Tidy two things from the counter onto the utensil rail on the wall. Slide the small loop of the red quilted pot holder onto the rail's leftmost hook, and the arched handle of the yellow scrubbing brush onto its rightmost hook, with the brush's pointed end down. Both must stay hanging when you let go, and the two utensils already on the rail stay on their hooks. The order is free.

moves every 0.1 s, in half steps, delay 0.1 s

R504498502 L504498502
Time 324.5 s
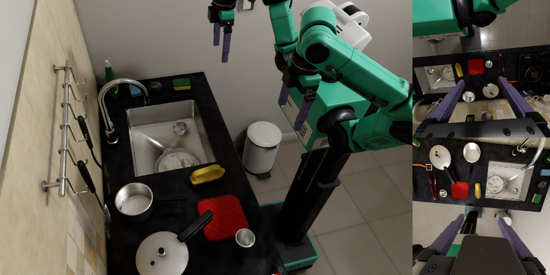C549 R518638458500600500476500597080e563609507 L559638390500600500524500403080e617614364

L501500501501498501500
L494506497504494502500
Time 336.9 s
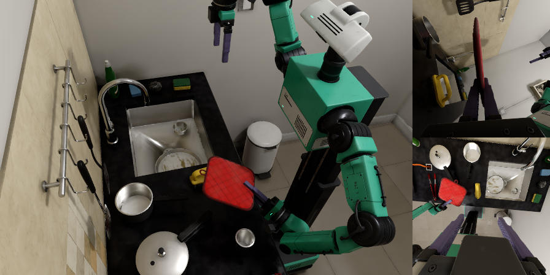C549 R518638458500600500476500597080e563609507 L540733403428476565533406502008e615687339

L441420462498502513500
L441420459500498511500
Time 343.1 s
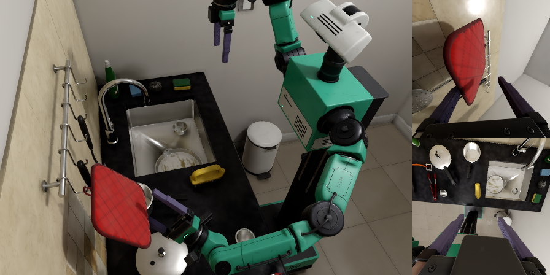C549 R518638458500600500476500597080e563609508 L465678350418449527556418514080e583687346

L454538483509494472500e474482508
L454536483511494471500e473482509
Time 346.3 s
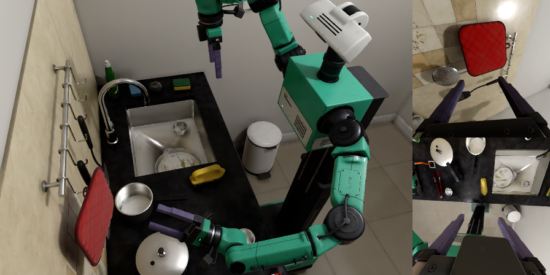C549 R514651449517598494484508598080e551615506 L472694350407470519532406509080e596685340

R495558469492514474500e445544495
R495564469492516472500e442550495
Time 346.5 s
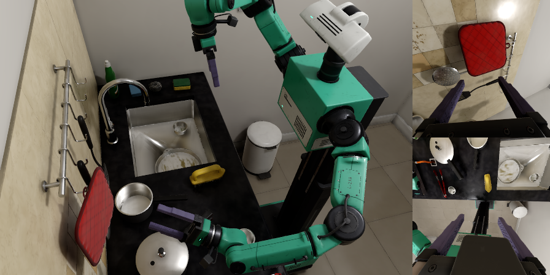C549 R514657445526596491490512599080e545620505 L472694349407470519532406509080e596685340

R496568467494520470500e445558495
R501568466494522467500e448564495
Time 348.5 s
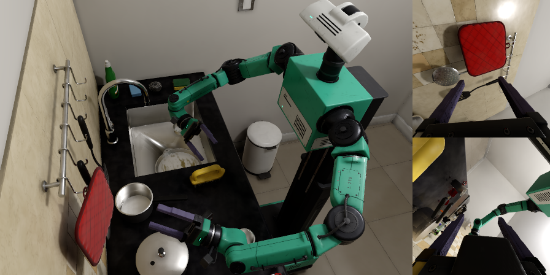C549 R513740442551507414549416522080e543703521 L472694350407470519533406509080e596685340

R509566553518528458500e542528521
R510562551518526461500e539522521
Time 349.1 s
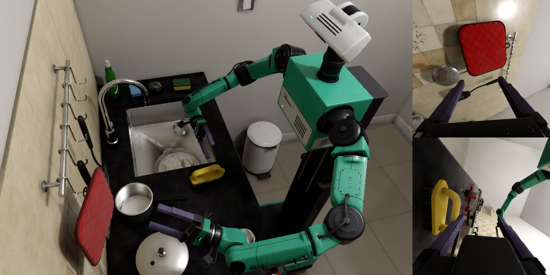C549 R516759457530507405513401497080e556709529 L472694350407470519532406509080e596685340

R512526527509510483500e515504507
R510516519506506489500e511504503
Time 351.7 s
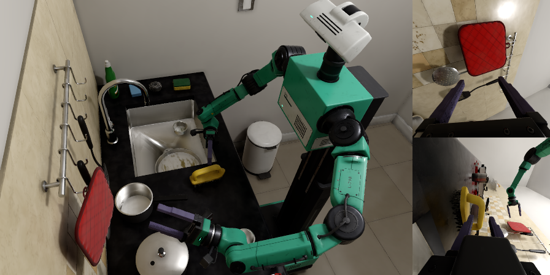C549 R515775456497500400500400500036e564718522 L472694350407470519532406509080e596685340

R502498479
R501498458
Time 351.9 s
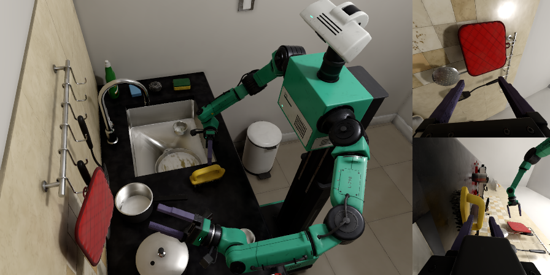C549 R515775455497500400500400500036e564718522 L472694350407470519532406509080e596685340

R500498448499502501500
R498498449
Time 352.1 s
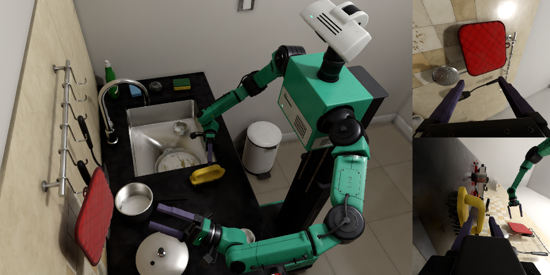C549 R515775449497500400500400500036e564719520 L472694350407470519532406509080e596685340

R501498455
R501498466
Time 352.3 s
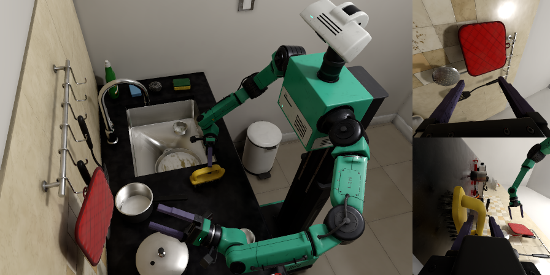C549 R515775443496500400500400500036e564720518 L472694349407470519532406509080e596685340

R500498483
R500498497
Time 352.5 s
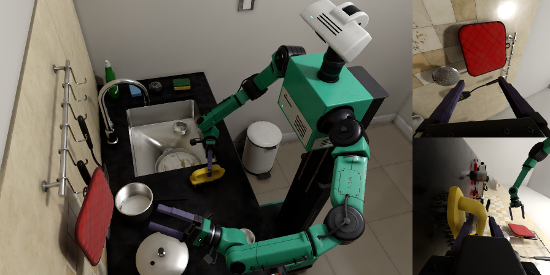C549 R515775441496500400500400500036e564720517 L472694350407470519532406509080e596685340

R501498501
R501498501500500500464
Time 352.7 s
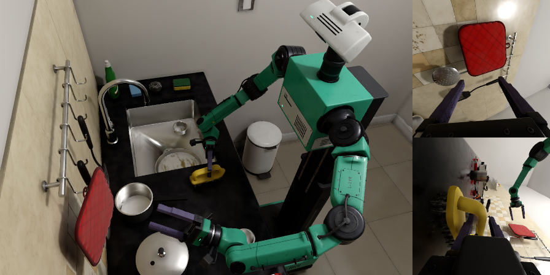C549 R515775441496500400500400500036e564720517 L472694350407470519532406509080e596685340

hold
hold
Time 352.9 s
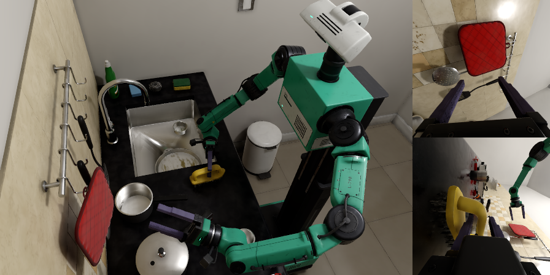C549 R515775441496500400500400500031e564720517 L472694350407470519532406509080e596685340

hold
hold
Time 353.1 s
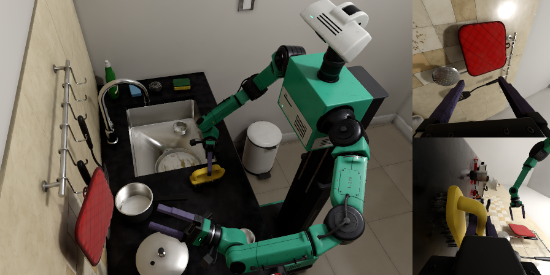C549 R515775441496500400500400500017e564720517 L472694350407470519532406509080e596685340

hold
hold
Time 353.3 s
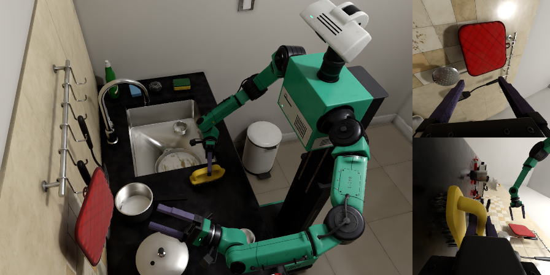C549 R515775441496500400500400500017e564720517 L472694350407470519532406509080e596685340

hold
R501476501
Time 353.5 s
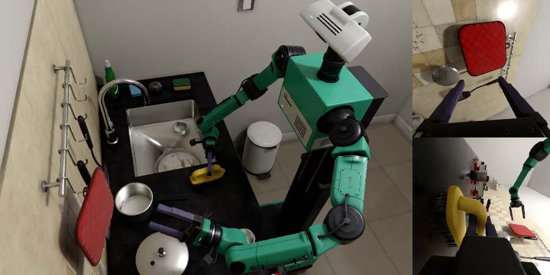C549 R515775441496500400500400500017e564720517 L472694350407470519532406509080e596685340

R501454501
R497436503500502503500
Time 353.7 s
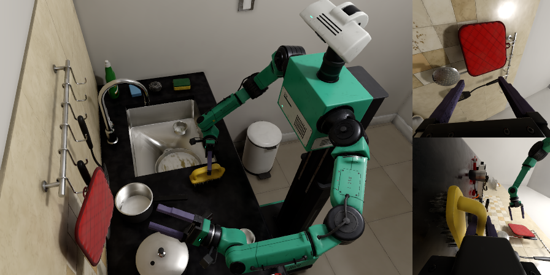C549 R514771441496500400500400500017e566719522 L472694349407470519532406509080e596685340

R487424501500506506500e509472553
R465430498500514511500
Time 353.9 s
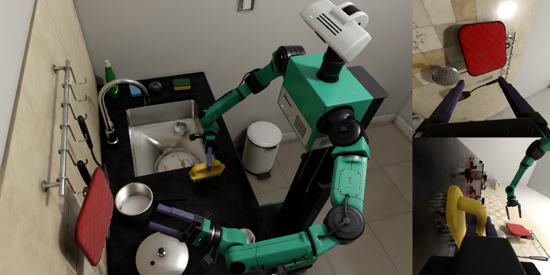C549 R513763441494501400502400499017e568715528 L472694350407469519533406509080e596685340

R444444496500522520500
R431454494501526524500
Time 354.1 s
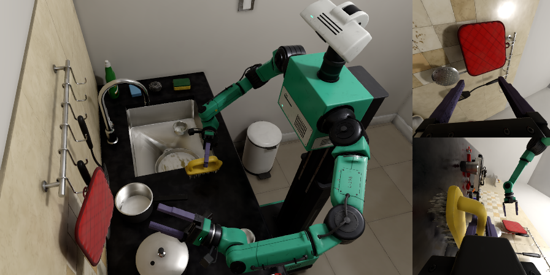C549 R507756440486500401509400499017e568714530 L472694350407469519533406509080e596685340

R428458494502528523500
R431458494502530523500
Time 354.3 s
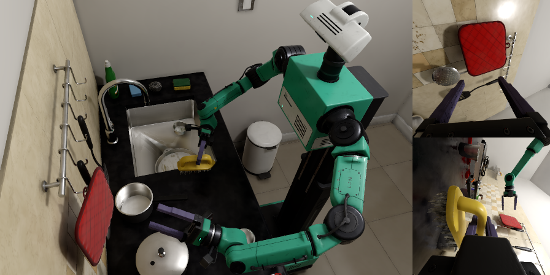C549 R498752439476500403517402496017e568714530 L472694350407470519532406509080e596685340

R434456497504530524500
R435452496505530523500
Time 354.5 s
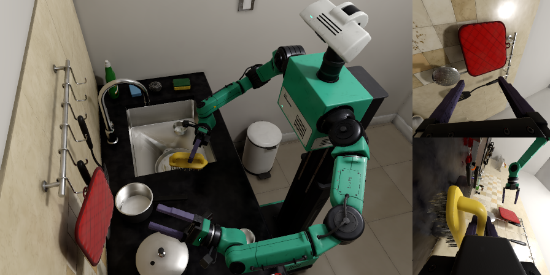C549 R491748439465498406526404492017e568715530 L472694350407470519532406509080e596685340

R435450496505528523500
R436448494505528523500
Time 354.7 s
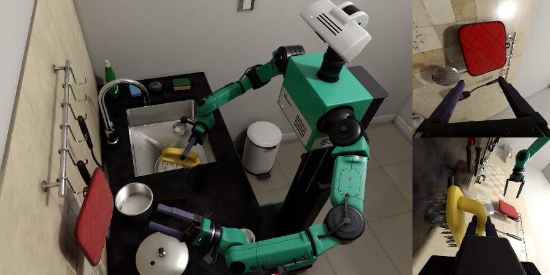C549 R483742438456497410533406487017e568715529 L472694350407469519533406509080e596685340

R436446494507530521500
R441442496508530523500
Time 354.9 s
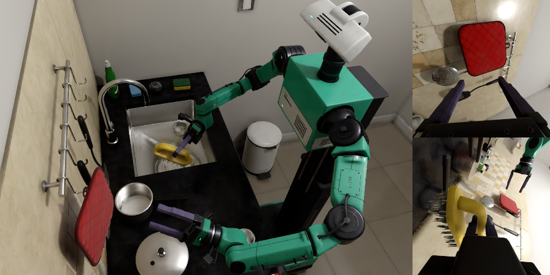C549 R476737437446495416538410481017e567716527 L472694350407470519532406509080e596685340

R445438495508528523500
R446436493509528521500
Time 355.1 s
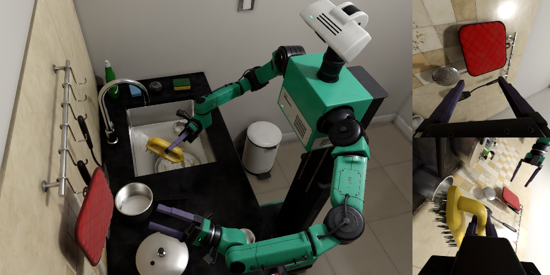C549 R470730437438493422544414474017e565716526 L472694350407470519532406509080e596685340

R449434493511530520500
R451430495511530520500
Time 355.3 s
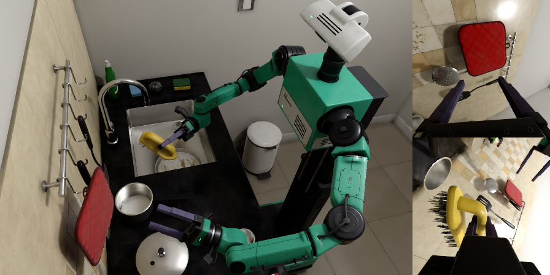C549 R464723436430491429547419465017e562715525 L472694350407470519532406509080e596685340

R452428493511528520500
R455426493512528519500
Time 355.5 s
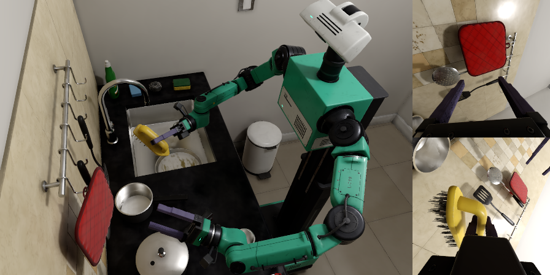C549 R458715435424488437548424457017e557713524 L472694350407470519532406509080e596685340

R458422493514528517500
R462418492514528517500
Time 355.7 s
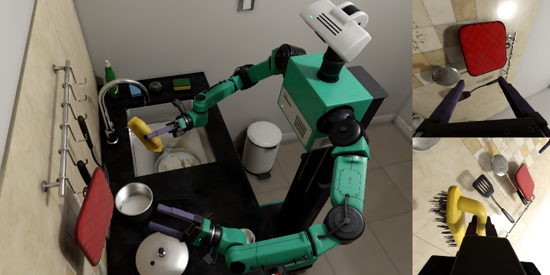C549 R453707434418485445548430447017e551709523 L472694350407470519532406509080e596685340

R465416492515530519500
R468414492517530517500
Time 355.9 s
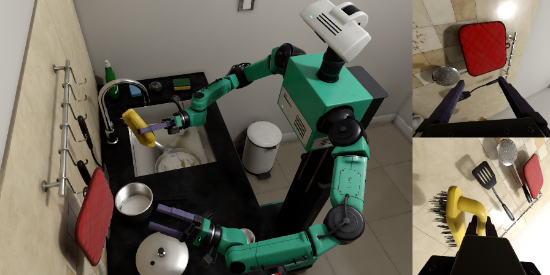C549 R448698433413482453546436438017e546707520 L472694350407470519532406509080e596685340

R471410489517528514500
R473406490517528514500
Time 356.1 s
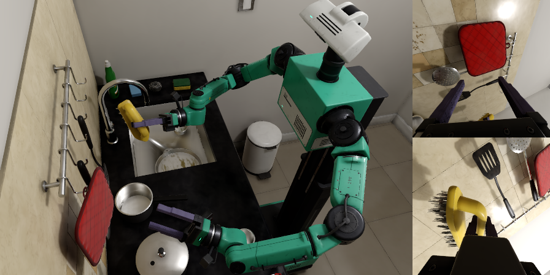C549 R445688431410480462542443429017e541704515 L472694350407470519532406509080e596685340

R478404491517528514500
R480402491517528514500
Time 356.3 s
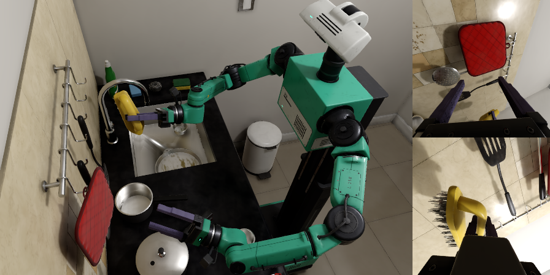C549 R442678430407477471537450421017e537702510 L472694349407470519532406509080e596685340

R483402488517528512500
R487410490515526510500
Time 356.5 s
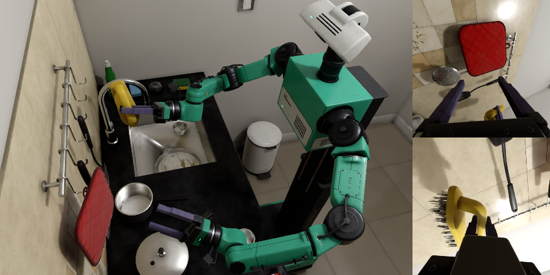C549 R439667429406475479530457415017e533698504 L472694350407470519532406509080e596685340

R492422494513522510500
R494442497510516507500e482470467
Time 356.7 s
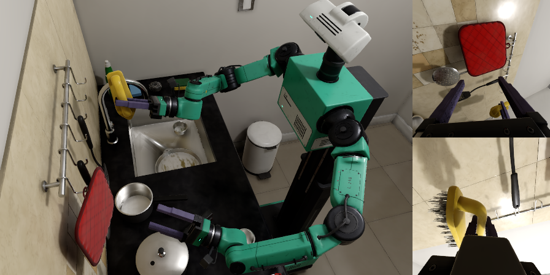C549 R438658427405472486524463410017e531695498 L472694349407470519532406508080e596685340

R497462500507510504500
R500478503
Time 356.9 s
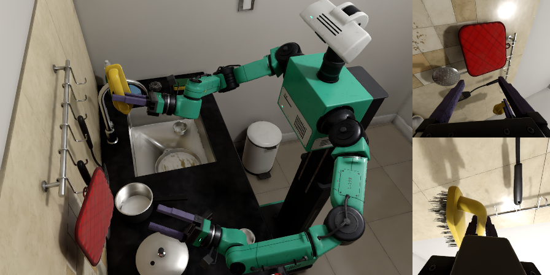C549 R437654427405471489521466408017e529692496 L472694349407470519532406508080e596685340

R501490504501502501500
hold
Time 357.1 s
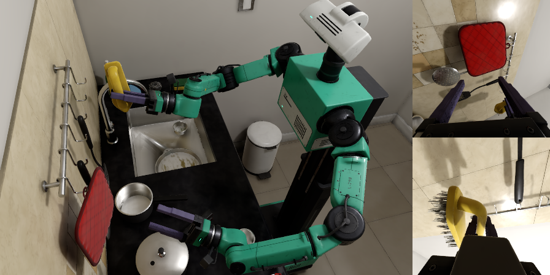C549 R437653427405471490520466408017e529692495 L472694349407470519532406509080e596685340

hold
hold
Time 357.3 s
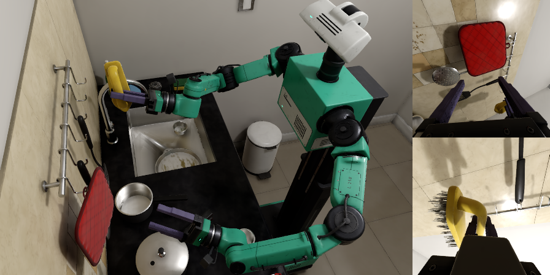C549 R437653427405471490520466408017e529692495 L472694349407470519532406509080e596685340

hold
hold
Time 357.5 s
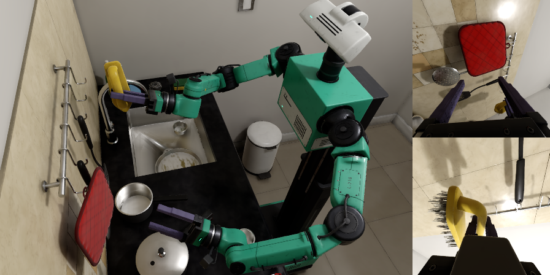C549 R437653427405471490520466408017e529692495 L472694349407470519532406509080e596685340

R503498506
hold
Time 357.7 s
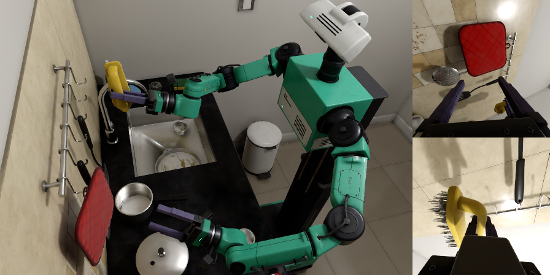C549 R437653427405471490520466408017e529692495 L472694349407470519532406509080e596685340

hold
hold
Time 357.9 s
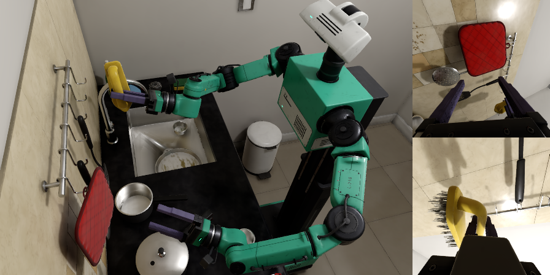C549 R437653427405471490520466408017e529692495 L472694349407470519532406509080e596685340

R483494500500500503500
R462492495
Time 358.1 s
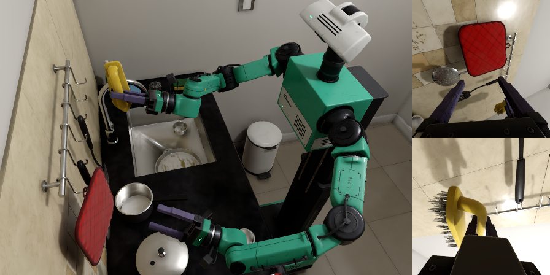C549 R435653427405470490520466408017e529691494 L472694350407469519533406509080e596685340

R451490489500498503500
R444492487
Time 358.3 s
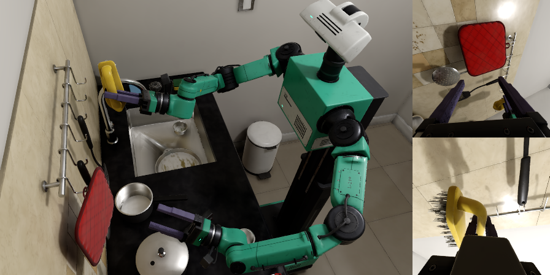C549 R430652425406469490521467408017e528689491 L472694349407470519532406509080e596685340

R448494489
R456496492
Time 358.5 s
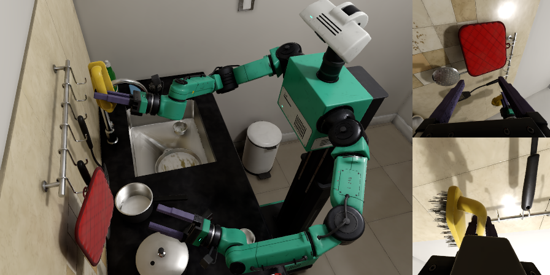C549 R423652424406468490521467408017e527686486 L472694349407470519532406508080e596685340

R461496494
R466498494
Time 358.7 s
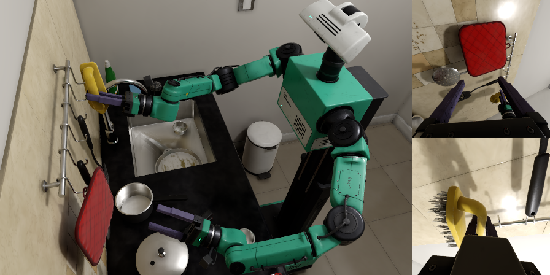C549 R418652423406468490521467408017e527682482 L472694349407470519532406509080e596684340

R479506495
R492512500
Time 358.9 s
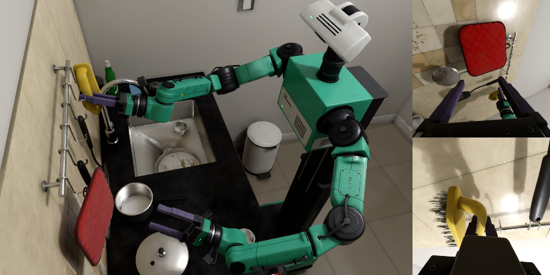C549 R415653421406468489521467408017e527680478 L472694349407470519532406509080e596684340

R498514504
R503514506
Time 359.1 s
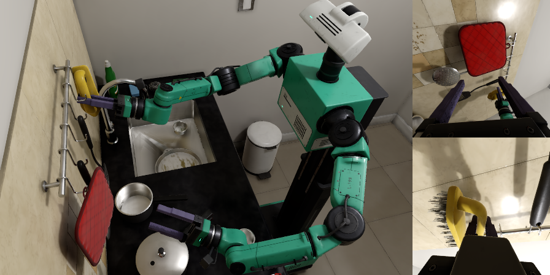C549 R414654421406469490521467408017e527680477 L472694349407470519532406508080e596684340

R504508504
hold
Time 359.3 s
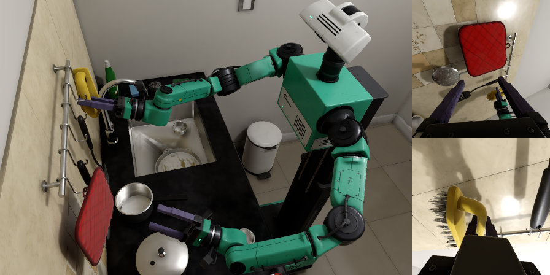C549 R414656421406468489521467408017e528680477 L472694349407470519532406509080e596684340

hold
hold
